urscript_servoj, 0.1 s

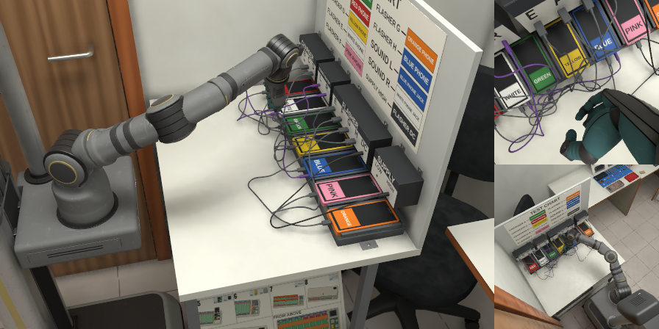R joints 23 63 79 55 137 -88 -72, 565 177 984, -17 83 -53, 16 -50 -85, 10, tips 14 24 90, 14 55 92, 6 37 62. Torso joints 486. Base. Camera 256 -980 1760, 16 74 -65, 98 -22 -1
servoj([0.4044, 1.1035, 1.3808, 0.9630, 2.3973, -1.5306, -1.2584])
rq_move(224)
set_thumb([0.014, 0.024, 0.090])
set_index([0.014, 0.055, 0.092])
set_middle([0.006, 0.037, 0.062])
set_torso([0.486])
set_base([0.000, 0.000, 0.0000])

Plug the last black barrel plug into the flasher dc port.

servoj([0.4072, 1.0361, 1.3331, 1.1028, 2.4138, -1.5070, -0.9529])
rq_move(223)
set_thumb([0.014, 0.024, 0.091])
set_middle([0.006, 0.037, 0.061])
